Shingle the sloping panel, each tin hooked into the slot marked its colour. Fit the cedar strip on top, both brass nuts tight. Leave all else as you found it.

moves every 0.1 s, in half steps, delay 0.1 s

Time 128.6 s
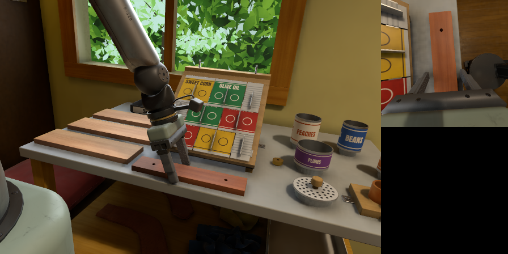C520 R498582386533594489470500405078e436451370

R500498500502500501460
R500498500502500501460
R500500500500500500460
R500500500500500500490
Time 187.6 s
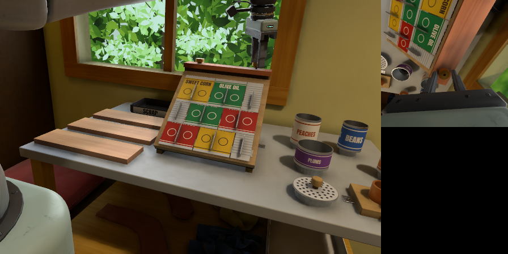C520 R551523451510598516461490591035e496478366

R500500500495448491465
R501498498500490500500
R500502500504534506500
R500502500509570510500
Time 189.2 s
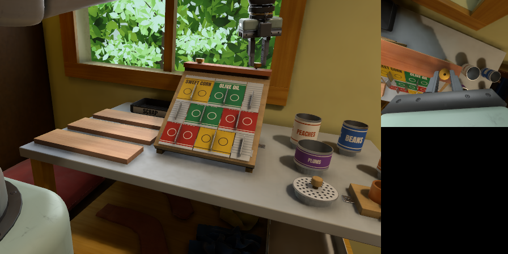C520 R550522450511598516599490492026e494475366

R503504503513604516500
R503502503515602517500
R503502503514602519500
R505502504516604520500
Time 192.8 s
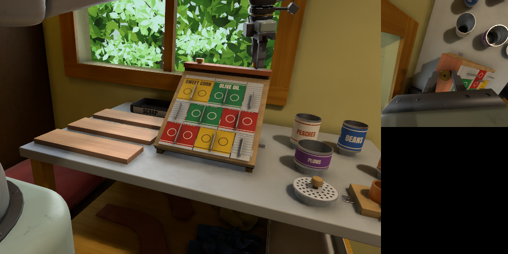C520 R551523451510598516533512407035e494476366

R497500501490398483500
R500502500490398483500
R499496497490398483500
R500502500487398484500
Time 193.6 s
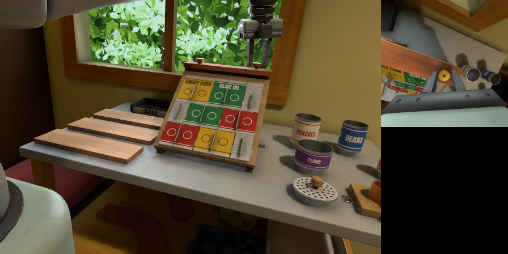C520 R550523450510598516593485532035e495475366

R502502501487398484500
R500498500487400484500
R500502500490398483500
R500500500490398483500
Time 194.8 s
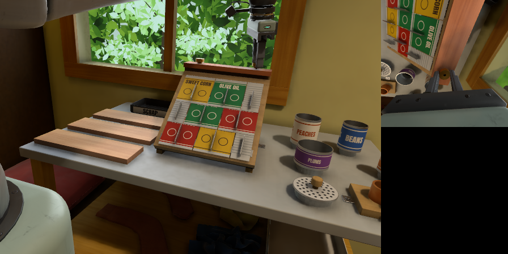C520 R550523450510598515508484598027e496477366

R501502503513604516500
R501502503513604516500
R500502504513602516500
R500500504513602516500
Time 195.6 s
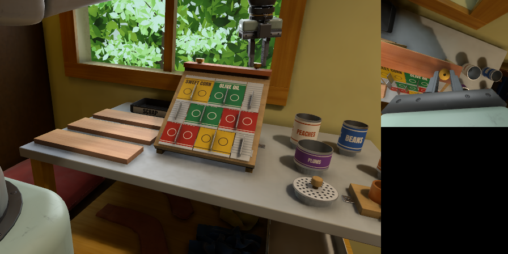C520 R550523450511598515599490490026e494475366

R503500503515604517500
R503502503515602517500
R503500503515602517500
R503500503516604520500
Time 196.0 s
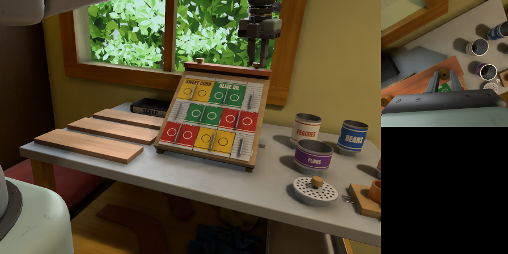C520 R550523450512598514564503423026e493475367

R505500504518604520500
R505500504518604518500
R506500502516604518500
R506500502516604518500
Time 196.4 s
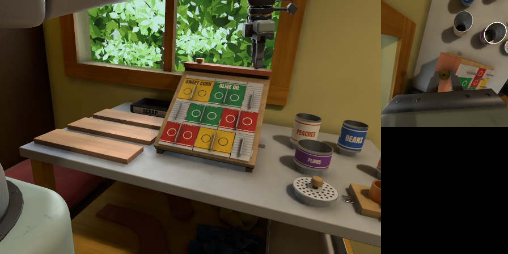C520 R550523450511598514491515402026e494476367

R506500502515604517500
R504500502515604517500
R504500500513602516500
R504500500513604516500
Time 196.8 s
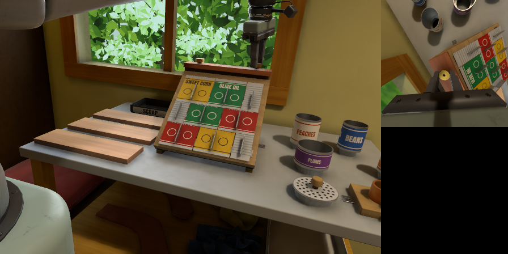C520 R550523451510598516424518438027e493476367

R504500500513604516500
R503500499511604515500
R503500499511600515500
R503500499510580513500
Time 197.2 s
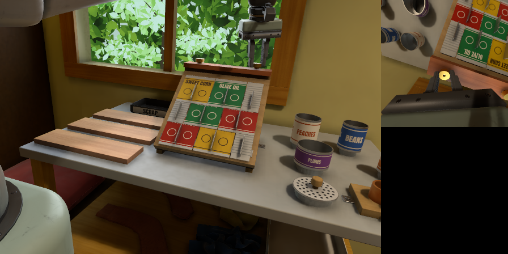C520 R550523451511598516401509510026e492474367

R503500499507558509500
R503500499504532506500
hold
hold
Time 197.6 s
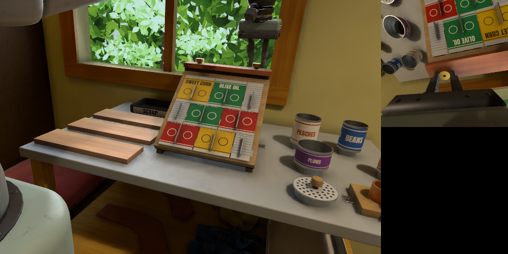C520 R550523451512598516411503545026e492474368

R502498501498480499510
R502498501495456496500
R503498499494428489500
R498502499491408485500
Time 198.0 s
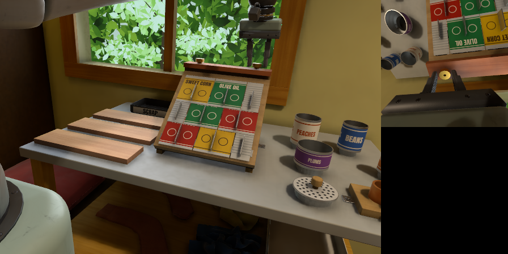C520 R551523451511598516403507523035e493475367

R497498501489400485500
R502502501487398484500
R500500500490398483500
R498500499490398483500
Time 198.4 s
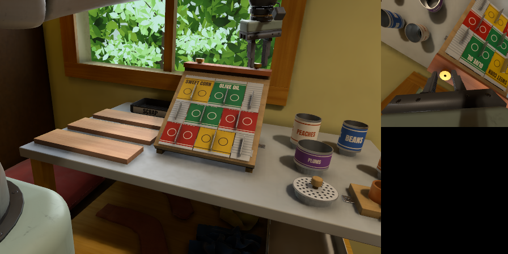C520 R551523451511598516415517450035e493475367

R498498499489398485500
R500502500487398484500
R501500498488398482500
R500498500490398483500
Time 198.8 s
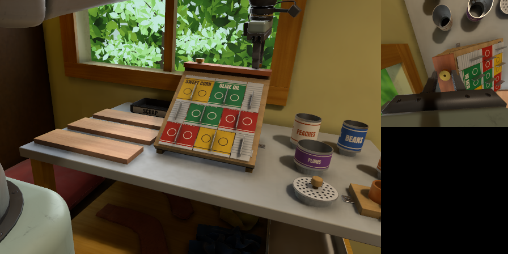C520 R550524451511598516477518404035e494475367

R500500500489398485500
R500502500489400485500
R500500500489400485500
R500498500490398483500
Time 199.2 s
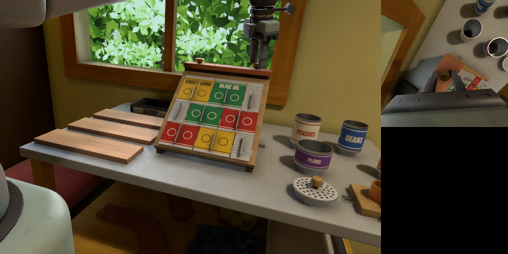C520 R550523451510598516552509415035e495476366

R500502500488398482500
R498498499488398482500
R500500500489398485500
R503500499489400485500
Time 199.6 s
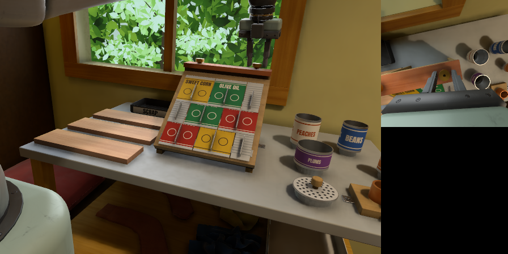C520 R550523451511598516597493476035e495476366

R500500500490400483500
R498500499490398483500
R500500500488398482500
R502502501488398482500
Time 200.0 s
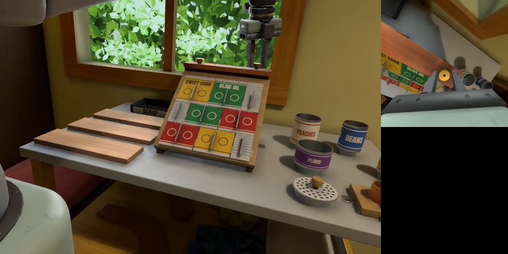C520 R550523450510598516584483551035e495475366

R499500502489398485500
R500498500489398485500
R500500500490398483500
R500500500490402483500
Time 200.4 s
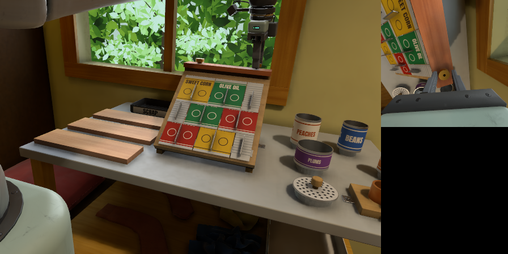C520 R551523451510598516522482596035e496475365

R501500498490420487500
R500502500494448493465
R500500500499492497500
R500498500505534504500
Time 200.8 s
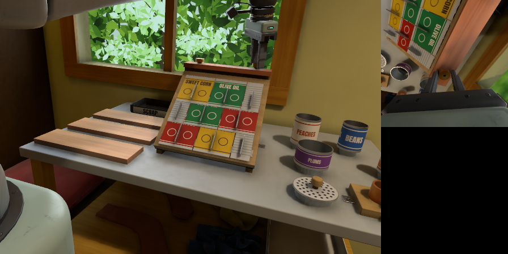C520 R550524450510598516472488595027e496475365

R500498500509568510500
R500498500511592515500
R499498502513602516500
R501498503515604517500
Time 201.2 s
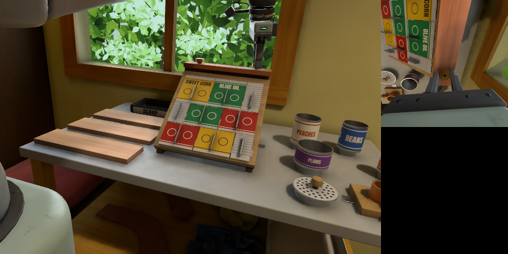C520 R550524450510598515526483595027e496476366

R501498503515604517500
R501498503513604516500
R501498503512604518500
R501498503512604518500
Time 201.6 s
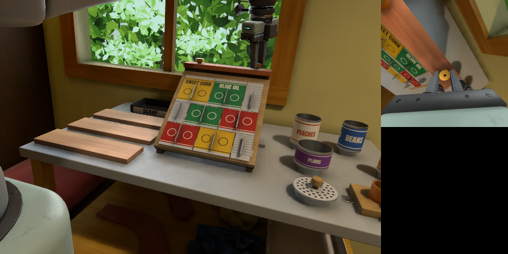C520 R550524450511598515586483547027e495476366

R501498503513604516500
R501498503513604516500
R501498503515604517500
R503498503515604517500
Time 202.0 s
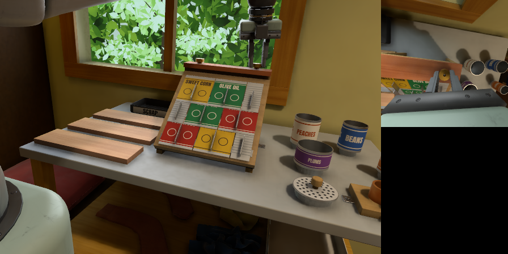C520 R550524450511598515596494472026e494474366

R503498503512604518500
R503498503514604519500
R503498503518604518500
R503498503518604518500
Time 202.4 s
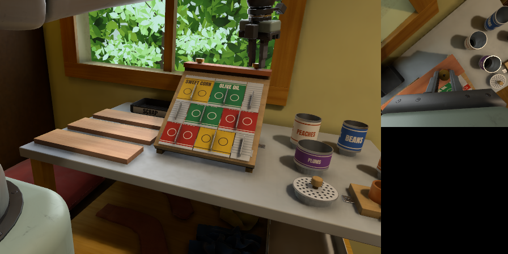C520 R550524450512598514549506413026e493475367

R504498502518604520500
R504498502516604518500
R504498502516604518500
R504498502516604518500
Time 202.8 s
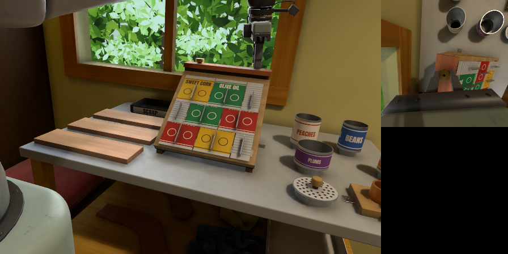C520 R550524450511598514473517405027e493476367

R504498502515604517500
R504498502513604516500
R504498500513604516500
R504498500513604516500
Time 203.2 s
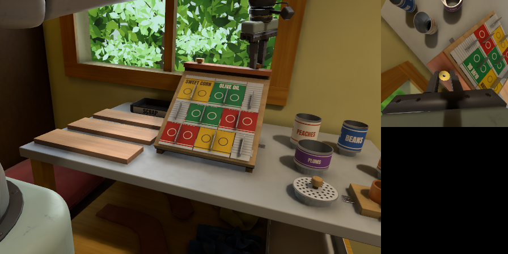C520 R550524451510598515413516454026e493476367

R503498499513604516500
R503498499511600515500
R503498499508580512500
R503498499507558509500
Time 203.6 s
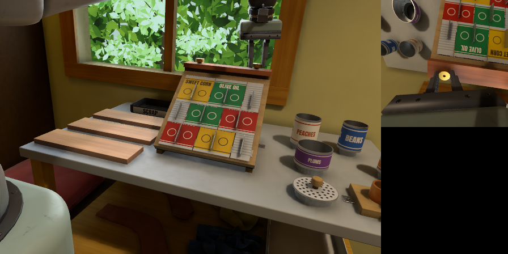C520 R550524451511598516404506526026e492475367

R503498499504532506500
hold
hold
R502498501500480500510
